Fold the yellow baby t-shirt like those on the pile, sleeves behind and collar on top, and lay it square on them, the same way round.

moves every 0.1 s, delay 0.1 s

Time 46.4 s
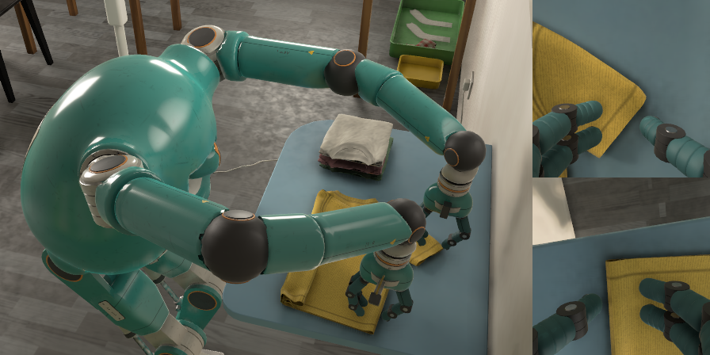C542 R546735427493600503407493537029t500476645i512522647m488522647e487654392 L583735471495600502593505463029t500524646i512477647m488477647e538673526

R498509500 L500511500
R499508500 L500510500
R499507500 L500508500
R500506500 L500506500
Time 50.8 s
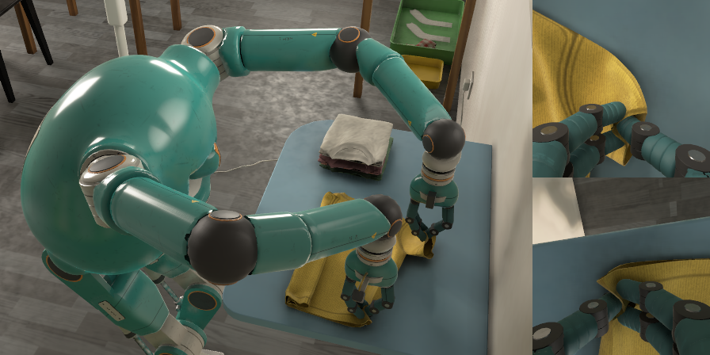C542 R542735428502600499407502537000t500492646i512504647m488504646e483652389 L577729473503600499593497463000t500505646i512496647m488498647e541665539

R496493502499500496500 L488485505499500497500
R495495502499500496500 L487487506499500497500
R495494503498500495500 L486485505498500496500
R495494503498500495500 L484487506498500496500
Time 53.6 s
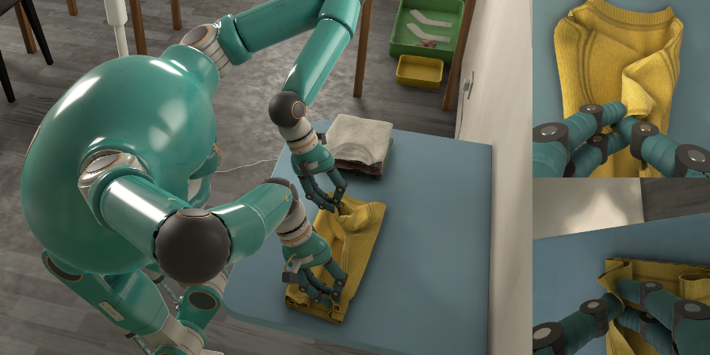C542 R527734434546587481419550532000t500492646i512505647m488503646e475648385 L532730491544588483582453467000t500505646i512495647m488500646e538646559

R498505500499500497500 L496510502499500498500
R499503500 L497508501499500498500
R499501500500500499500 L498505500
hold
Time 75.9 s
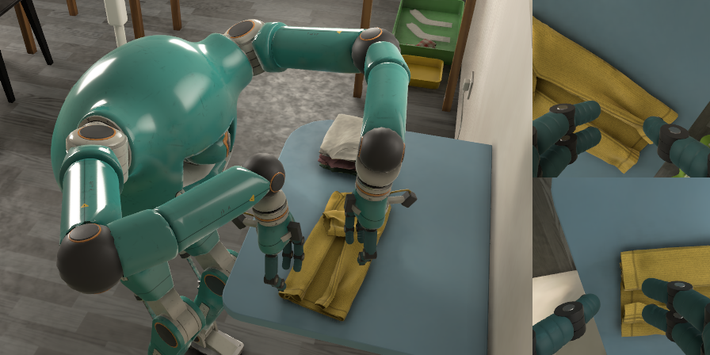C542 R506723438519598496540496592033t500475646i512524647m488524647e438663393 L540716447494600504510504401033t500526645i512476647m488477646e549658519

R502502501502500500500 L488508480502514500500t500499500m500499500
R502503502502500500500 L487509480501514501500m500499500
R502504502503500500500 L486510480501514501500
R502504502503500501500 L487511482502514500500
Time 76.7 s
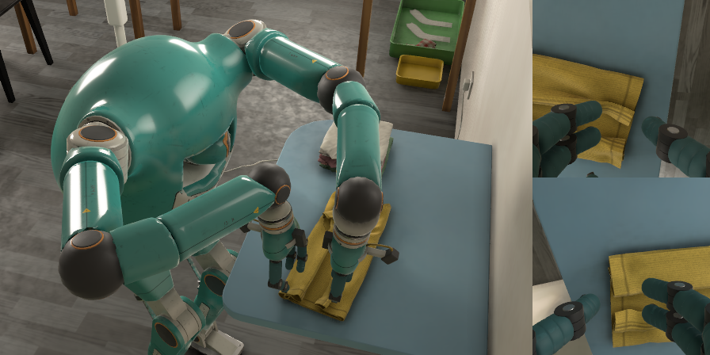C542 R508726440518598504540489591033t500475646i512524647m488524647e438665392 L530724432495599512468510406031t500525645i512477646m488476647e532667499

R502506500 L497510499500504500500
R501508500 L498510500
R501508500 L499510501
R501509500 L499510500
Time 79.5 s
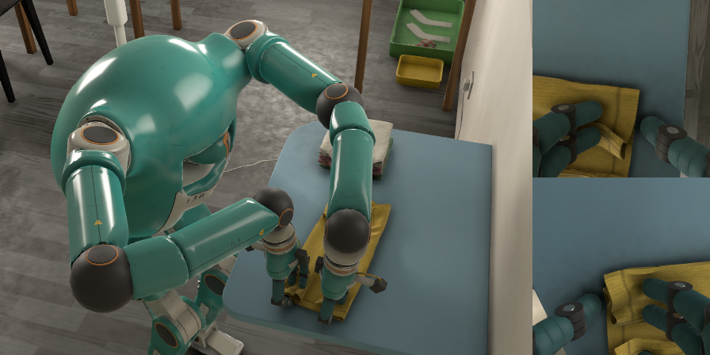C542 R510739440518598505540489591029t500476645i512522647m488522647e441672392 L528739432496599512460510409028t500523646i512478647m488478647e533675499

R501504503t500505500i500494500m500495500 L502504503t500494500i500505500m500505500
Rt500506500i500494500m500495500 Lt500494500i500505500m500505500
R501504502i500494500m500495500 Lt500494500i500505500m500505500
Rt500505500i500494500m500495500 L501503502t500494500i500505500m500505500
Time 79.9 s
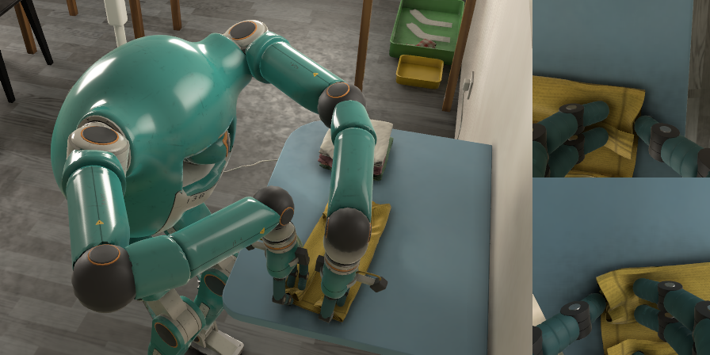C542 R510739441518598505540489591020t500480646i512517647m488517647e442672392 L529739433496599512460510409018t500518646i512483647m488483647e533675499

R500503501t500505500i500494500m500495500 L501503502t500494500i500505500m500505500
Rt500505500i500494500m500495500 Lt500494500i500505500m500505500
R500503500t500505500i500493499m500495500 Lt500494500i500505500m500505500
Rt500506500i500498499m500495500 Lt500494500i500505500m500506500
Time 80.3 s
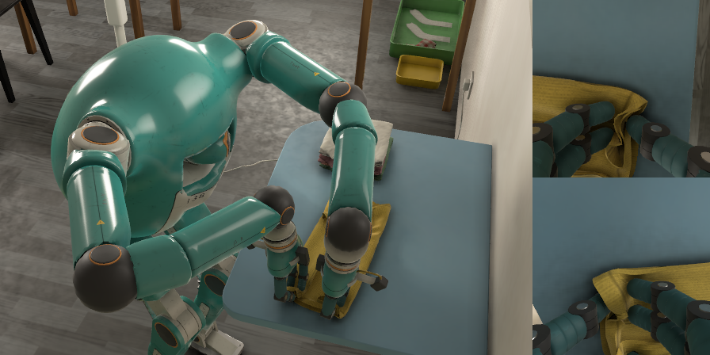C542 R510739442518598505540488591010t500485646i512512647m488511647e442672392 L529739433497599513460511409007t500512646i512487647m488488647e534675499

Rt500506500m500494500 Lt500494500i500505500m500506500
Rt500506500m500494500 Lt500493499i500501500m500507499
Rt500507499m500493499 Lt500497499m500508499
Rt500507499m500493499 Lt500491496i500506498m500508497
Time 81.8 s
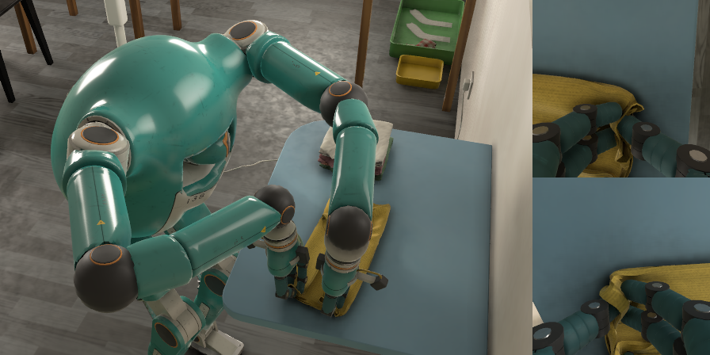C542 R510738442517598504540489591000t500494645i512508646m488504647e443671392 L529738434496599512460509409000t500505646i512492646m488492647e535674501

R502488504497500501500t500519490i500488495m500484492 L502487504497500501500
R502487505497500501500t500513494i500493497m500488495 L502486504497500502500
R502486505497500501500t500512494i500494497m500489495 L503485505497500502500
R502485506497500501500 L503485506497500502500
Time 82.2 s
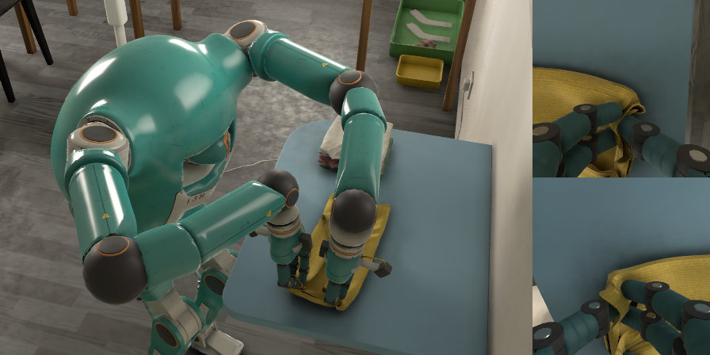C542 R511733443516599500540493591000t500493646i512508646m488505647e445669394 L530733435494600508460505409000t500505646i512492646m488492647e539671504

R503485508496500501500e511488506 L503485507497500502500
R504485509496500501500e515487509 L504485508496500502500
R505484509496500501500 L505484509496500502500i500517492
R505484510496500501500 L505484510496500502500e513488517
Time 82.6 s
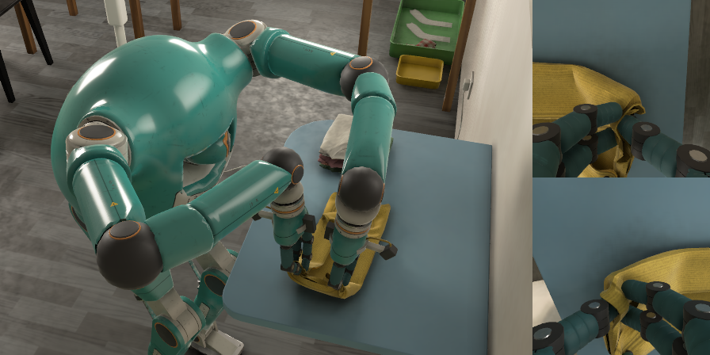C542 R513725447515599494540500592000t500493646i512508646m488505647e452663397 L532725439491600502460498408000t500505646i512492646m488492647e546666511

R505484511496500502500 L505484511496500502500
R506484513495500502500 L506484513496500502500
R506484514495500501500 L507484514496500502500
R507485515495500501500 L507485515496500502500
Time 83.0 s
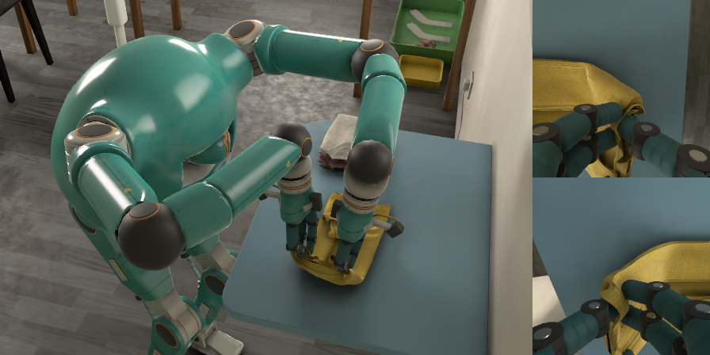C542 R515718452513598487540507592000t500493646i512508646m488505647e460659402 L534718444489599495460491409000t500505646i512492646m488492647e551662520

R507486516495500501500 L507486516496500502500
R508487517495500501500 L508487517496500502500
R508488518495500501500 L509487518495500503500
R509489519495500502500 L509489519495500503500
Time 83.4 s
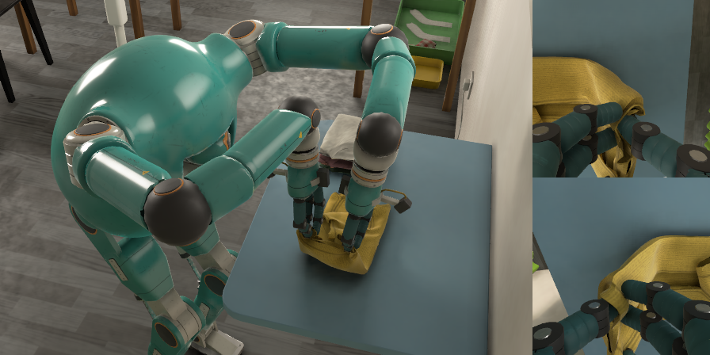C542 R518713459511597481540513591000t500493646i512508646m488505647e466655408 L536713450486598489460485410000t500505646i512493646m488493647e556660528

R509490520495500502500 L509490520495500502500
R509491521495499501500e520489525 L510491521495500502500
R509493522495499501500e519489526 L510492521496500503500
R509495522495500501500e518491526 L510494521496500503500
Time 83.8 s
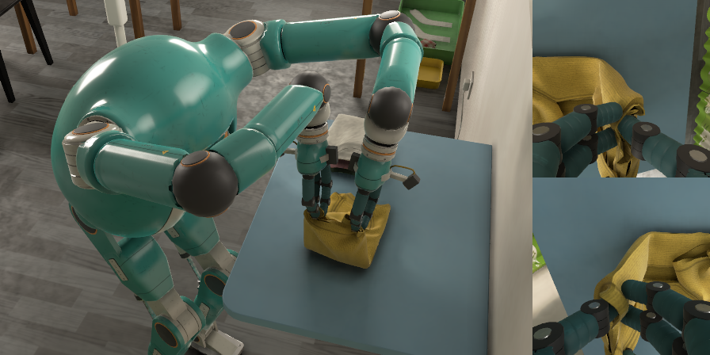C542 R522708469509596472539522590000t500493646i512508646m488505647e477650421 L541709460482597481461476411000t500505646i512493646m488493647e562659544

R510497521495500501500 L510496521495500502500
R510498521495500501500 L510498522495500502500
R509499522495500502500 L510500522495500503500
R509501522495499502500e514492531 L510501522495500503500
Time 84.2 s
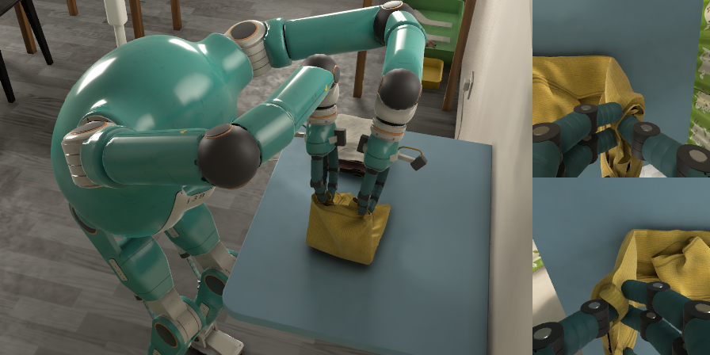C542 R526707478507594465538530588000t500493646i512508646m488505647e485648433 L545708469479594474462467413000t500505646i512493646m488493647e565661558

R510503522494499501500e511487535 L510503521495501502500
R510504521494500501500e511492533 L510505521495501502500e500503530
R509506520495500501500e512500531 L510506520496500502500
R508508519495499501500 L509507519496500503500
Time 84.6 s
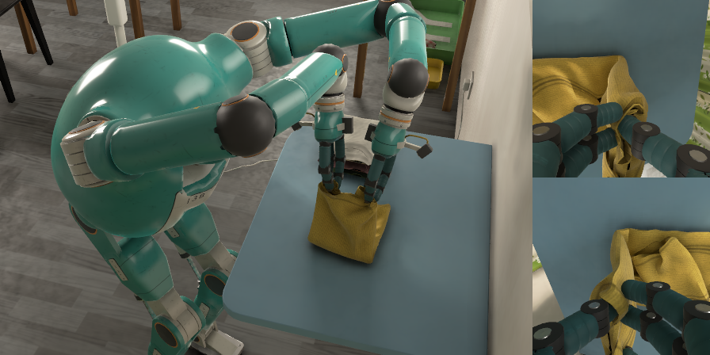C542 R530709487505590458537538585000t500493646i512508645m488505647e490645447 L549709478476591467463460416000t500505646i512493646m488493647e566663571

R508509518495499501500 L508509518495500503500
R508510518495500501500 L508510518495500502500
R507511517496500501500 L508511517495500502500
R506511515496499501500 L508511515496500502500
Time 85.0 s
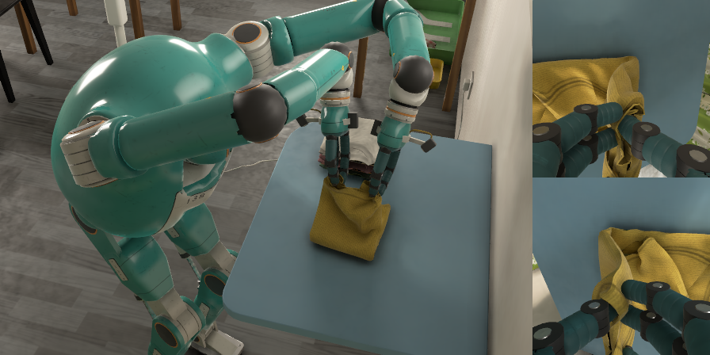C542 R533713494504587452536544582000t500493646i512508645m488505647e493648456 L552713485474588461464454419000t500505646i512493646m488493647e565666580

R506512514495499501500 L507512514496500502500
R506513513495500501500 L506513513496500502500
R506514512496500501500 L505513513496500502500
R505513511496499501500 L505513511496500502500
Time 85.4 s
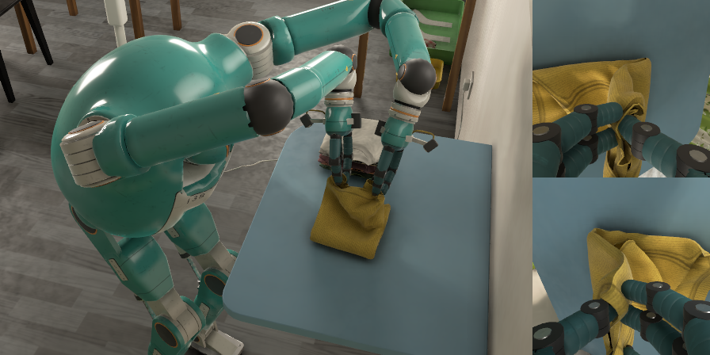C542 R535719500502584445535551579000t500493646i512508645m488505647e497654469 L554719492471584455466447422000t500505646i512493646m488493647e563669591

R504513510496499501500 L505513509496500502500
R503513509496500501500 L504513508496500502500
R503513508497500501500 L504513508496500501500
R503513506497499501500 L503513507497500501500
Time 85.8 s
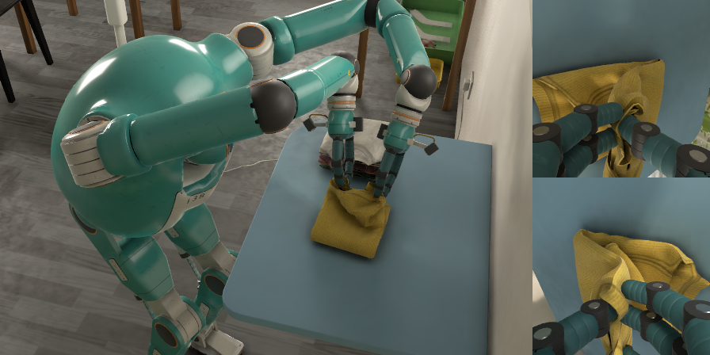C542 R537724504501580441533556576000t500493646i512508645m488505647e498659477 L556724495469581450467441426000t500505646i512493646m488493646e561672597

R502512505497499501500 L502512506497500501500
R501511505497500500500e501508514 L502511505497500502500
R501510505497500500500e500507513 L502511504497500502500
R502509504497499501500e500507513 L502510503498500501500
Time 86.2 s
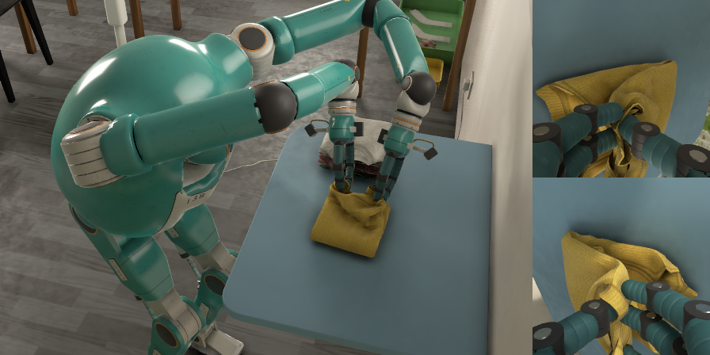C542 R538729506501578437533559574000t500493646i512508645m488505647e499662481 L557729497467578447468438428000t500506646i512493646m488493646e561673600

R501508502498499501500 L501509502498499501500
R500505501 L501505501
hold
hold
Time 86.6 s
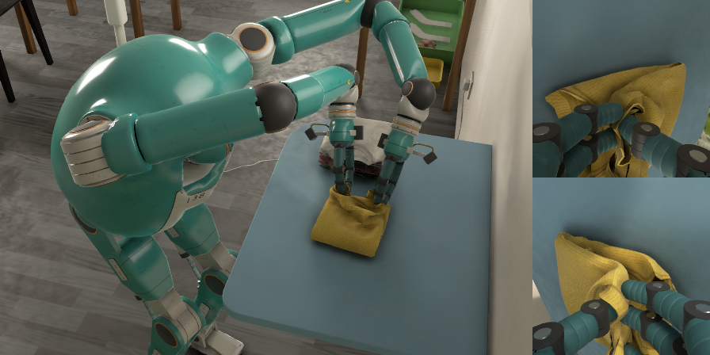C542 R538731506500576435531561573000t500493646i512508645m488505647e499664485 L557732498466576445470436430000t500506646i512493646m488493646e560674601

hold
Rt500510495i500495498m500492496 Lt500479487i500514493m500517492
Rt500499498i500503500m500503498 L500499500t500495495i500502498m500504497
Rt500486499i500513501m500515499 Lt500513499i500488501m500489500
Rt500482500i500515501m500518500 Lt500519500i500483501m500483500
Rt500483501i500513501m500517501 Lt500520501i500482502m500482501
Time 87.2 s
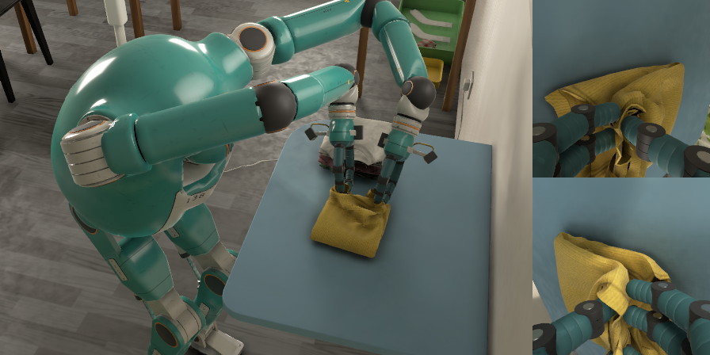C542 R538731506500576435531561573010t500486645i512515646m488512646e499664485 L557731498467576445470436429006t500511644i512488646m488489646e560674601

R501500500t500492500i500507500m500509500 Lt500511501i500491501m500490501
Lt500503500i500497500
R500500500
Lm500501500
R500499500
L500499500
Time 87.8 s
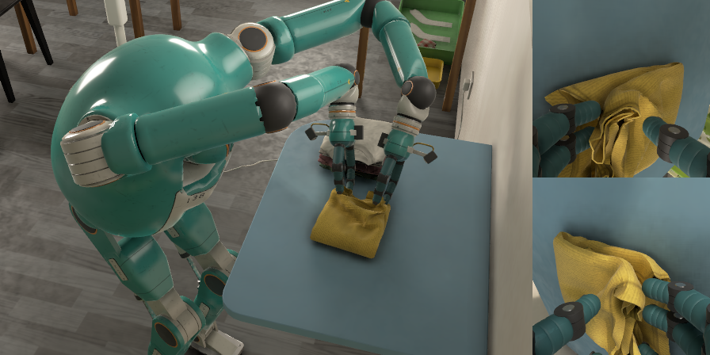C542 R538731506500576435531561573032t500475645i512524646m488524646e499664485 L557731498467576445470436430033t500526645i512476647m488476647e560674601

hold
hold
hold
R500499501 L500500501501501499500
R501499502502501499500 L501500502502501499500
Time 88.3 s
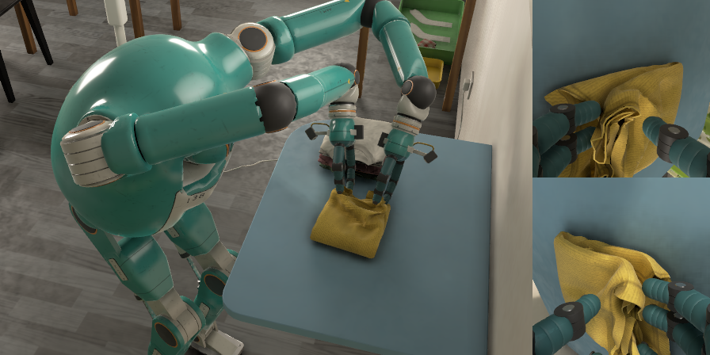C542 R538731506500576435531561573032t500475645i512524646m488524646e499664485 L557731498466576445470436429032t500526645i512476647m488476647e560674601

R502500504504501499500 L502500504503500499500
R503501506504500499500 L503500507504500498500
R504500509504500499500 L504501509504500498500
R505500510504500499500 L504501510503500498500
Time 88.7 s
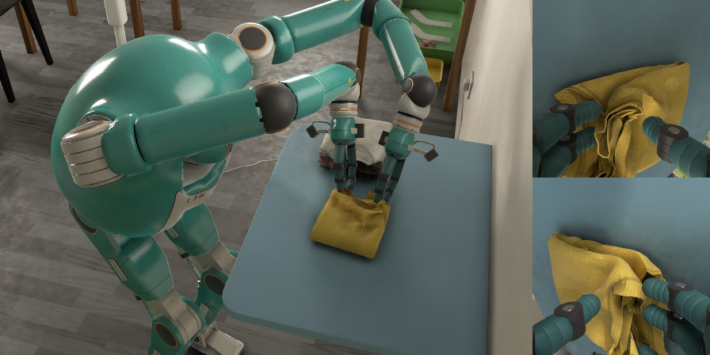C542 R539731509501579439533557575032t500475645i512524646m488524646e499664485 L558731500468580449467440427032t500526645i512476647m488476647e560673601

R504500509504500499500 L504500509504500498500
R503501507504500499500 L503500507504500499500
R502499506504501498500 L503499505504500498500
R502496504505501498500 L503496503505500497500
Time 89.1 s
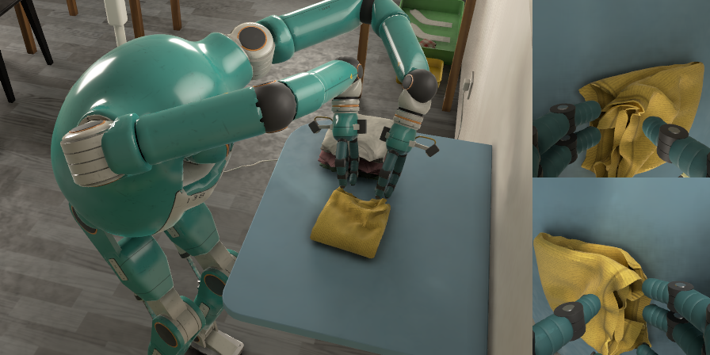C542 R541731512502583444534552579032t500475645i512524646m488524646e499665485 L560732504470583454466445423032t500526645i512476647m488476647e559672602

R501491503507500498500 L502491502506500497500
R500488502507500498500 L502486501507500497500
R500486501507501498500 L501484501507500497500
R500485501506501498500 L501484500506500497500
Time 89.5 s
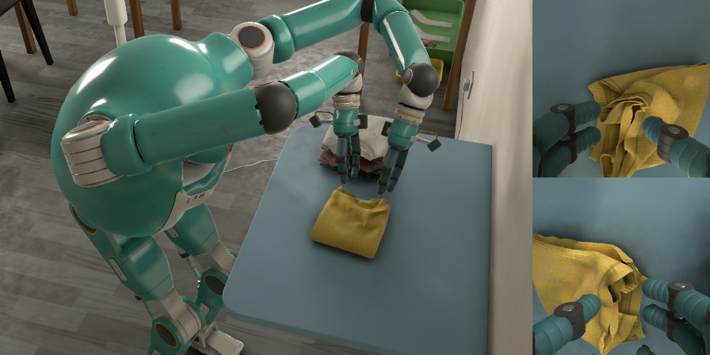C542 R541727514505588452536543583032t500475645i512524646m488524646e499661479 L561727505474588461464454419032t500526645i512476647m488476647e560670599

R499486500507500498500e497485485 L500486499507500497500
R498488497508500498500e497486481 L499487497508500497500e505491485
R496488493508501498500e498490475 L497488493508500497500
R494489490508501498500 L496488488508500496500
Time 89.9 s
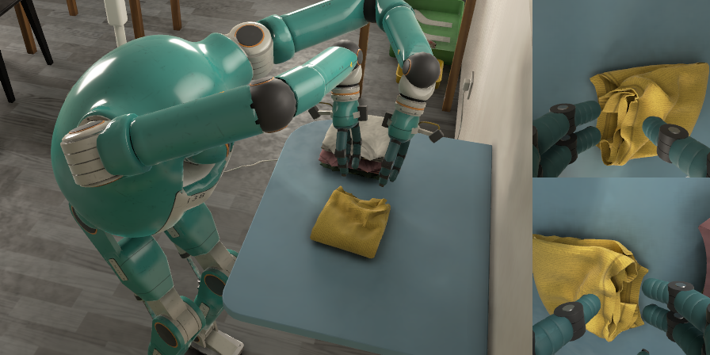C542 R541721514507592462537533587032t500475645i512524646m488524646e498656471 L561721505478593471462464414032t500526645i512476647m488476647e562666593

R493490486507500498500 L495490485508500496500
R491489483508500498500 L493490482508500496500
R490489480508501499500 L492490479508500497500
R488490477508501499500 L490490476508500497500
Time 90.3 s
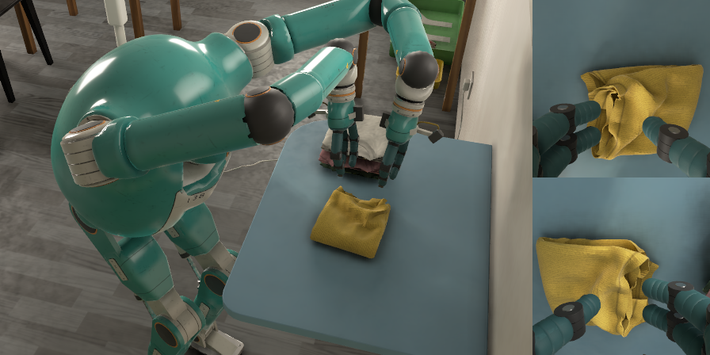C542 R537717508510596473539521590032t500475645i512524646m488524646e495652456 L559716498483597482461477411032t500526645i512476647m488476647e565664580

R487491475508500499500 L490490473508500496500
R487490473508500498500e483494458 L489490471508500496500
R489492478506500499500 L491493477506500497500
R494496489 L495497489
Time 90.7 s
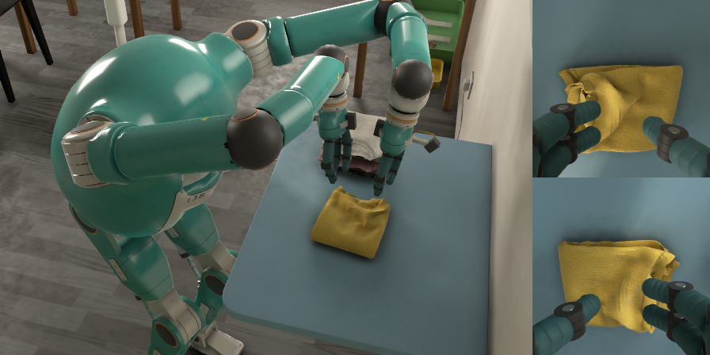C542 R532713497513598484540510591032t500475645i512524646m488524646e489650439 L555712487488599494460490409032t500526645i512476647m488476647e566661562

hold
L501500502500500500500
hold
hold
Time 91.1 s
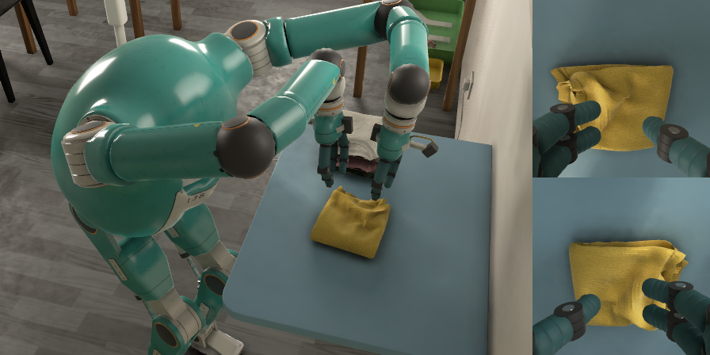C542 R531712496512598485539509592032t500475645i512524646m488524646e489650438 L554712486489599496460491409032t500526645i512476647m488476647e566661562

hold
R498505491502501499500t500498500i500502500m500502500 L496505490502500499500t500502500i500498500m500498500
R495510481504501498500 L492510481504500498500
R494512476506500498500 L490513476506500498500
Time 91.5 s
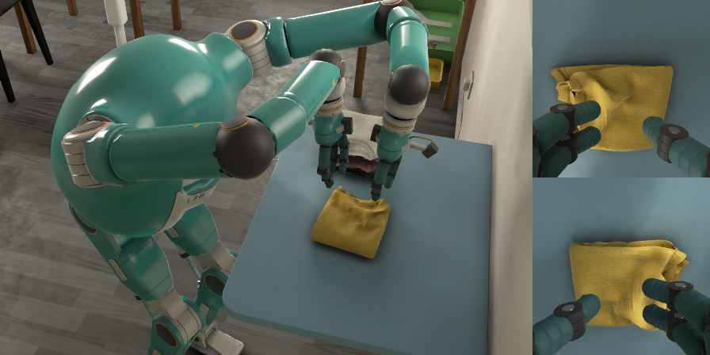C542 R531714493513598487540507591034t500474645i512525646m488525646e487652433 L553713483490599498460494409034t500526645i512475647m488476647e565662556

R494511478506500498500 L491512478505500498500
R495511482506500498500 L492512482505500497500
R495512484505500499500 L493511485505500497500
R496512486505500499500 L493511487505500497500
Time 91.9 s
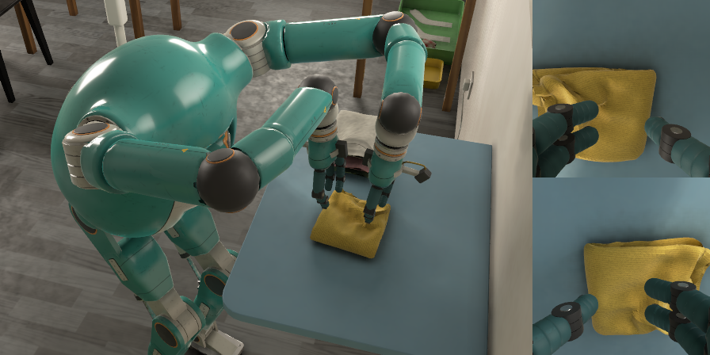C542 R528719484516599496540497592036t500473645i512526646m488526646e481657421 L550718474493600506460503409036t500527645i512474647m488474647e563663543

R497512489505500498500 L495512490505500498500
R499511493505500498500 L496512493504500498500
R499511495 L497511496
R499511496502500500500e496505494 L497511497502500499500
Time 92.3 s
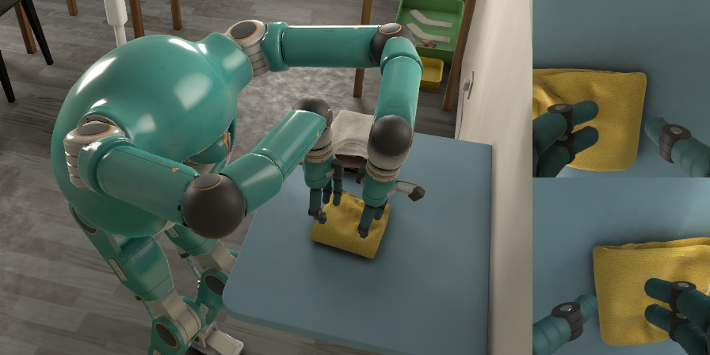C542 R528723480518598503540490591036t500473645i512526646m488526646e477662415 L548723470496599513460510409036t500527645i512474647m488474647e561665536

R499511496502500500500 L498511497502500499500
R500511496503500500500 L498511497502500499500
R500512497503500500500 L498511498502500499500
R500510498502500499500 L498511499502500499500
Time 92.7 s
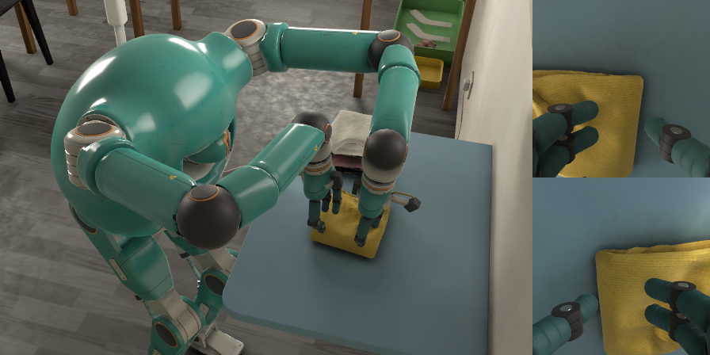C542 R527728479518598506540487591036t500473645i512526646m488526646e476664413 L547728469497599515460513409036t500527645i512474647m488474647e560667534

R500510498502500499500 L498510499502500499500
L499506500
R500502500 L500502500
hold
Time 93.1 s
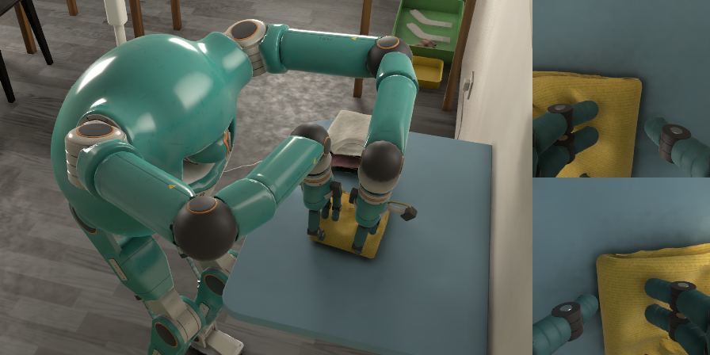C542 R528732478519598509540484590036t500473645i512526646m488526646e475667411 L546731469498598518460516410036t500527645i512474647m488474647e560668531

hold
R500504500 L500505500
R500508500 L500509500
R500510500 L500510500
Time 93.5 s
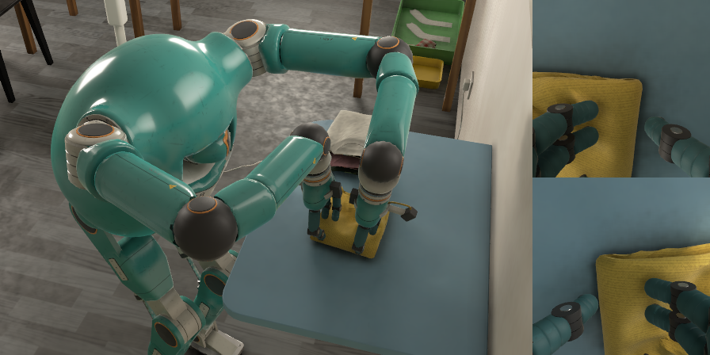C542 R528733478519598508540484590036t500473645i512526646m488526646e475668411 L546733469498598518460516410036t500527645i512474647m488474647e560669531

R500509500 L500509499
R500508500 L499509500
R500507500 L500508500
R500506500 L500507500
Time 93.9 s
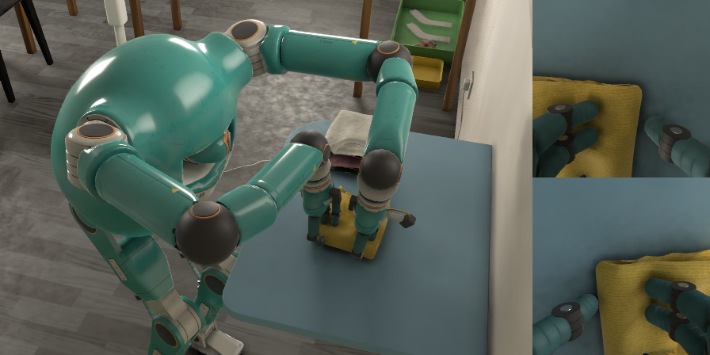C542 R528736478519598508540484590036t500473645i512526646m488526646e475670411 L546736469498598518460516410036t500527645i512474647m488474647e560671531

R500506500 L500507500
R500506500 L500506500
R500505500i500500501 L500505500
hold
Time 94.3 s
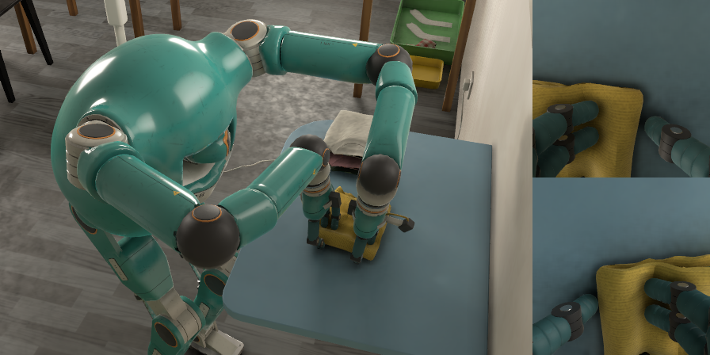C542 R528738478519598509540484590036t500473645i512526646m488526646e476671411 L546739469499598518460516410036t500527645i512474646m488474647e560672531

hold
R500504500t500503500i500498500m500497500 L501503501t500497500i500503500m500504500
R500504501t500510498i500493499m500493499 L501504502t500495500i500505500m500505500
R501504502t500518494i500487496m500486496 L502504503m500505500
Rt500523491i500482494m500482494 Lt500495500i500505500m500506500
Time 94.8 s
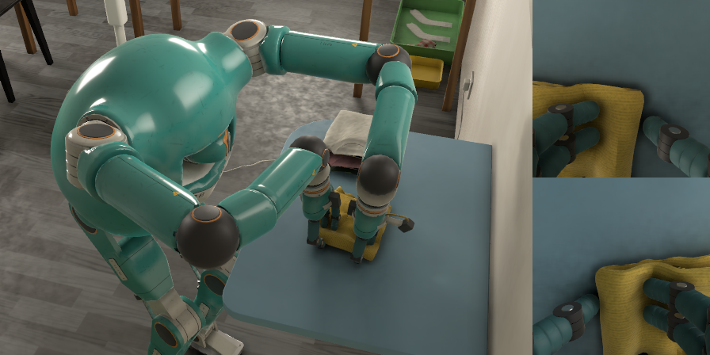C542 R528739479520598509540484590027t500479644i512523646m488522646e476672411 L546739469499598518460516410030t500524645i512476646m488477647e560672531

R500503500t500518493i500483495m500484495 L501503502t500495500i500504500m500505500
R500503500t500512496i500486497m500488497 Li500504500m500505500
Rt500510496i500488497m500488497 L501504501t500495500i500504501m500505500
R500503500t500512495i500487496m500488496 Lt500495500m500505500
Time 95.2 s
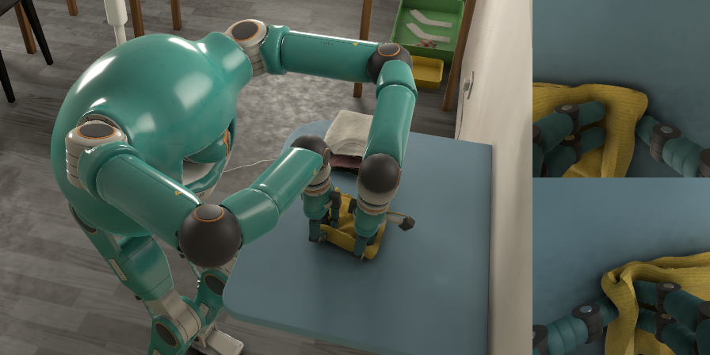C542 R528739479520598509540484590005t500491640i512514643m488513643e476672412 L547739470499598518460516410022t500519645i512480646m488480647e560672532

R500503500i500487496m500487496 Lt500495500i500504500m500506500
Rt500513494 L500504500t500495500i500505500m500506500
Rt500514494i500487496 Lt500495500i500505500m500506500
Rm500487495 Lt500495500i500505500m500501499
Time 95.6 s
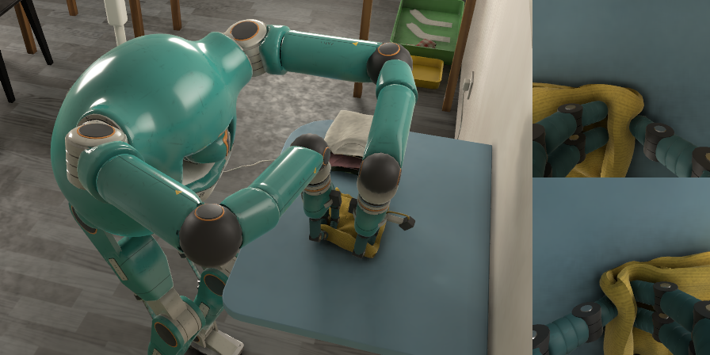C542 R528739480520598509540484590004t500490641i512512644m488512644e477672412 L547739471499598518460516410015t500515646i512482647m488483647e560672532

Rt500515493i500487495 Lt500494500i500501500
Ri500486495m500486495 Lt500493499
Lt500493499
Rm500486494 Lt500493499m500501500
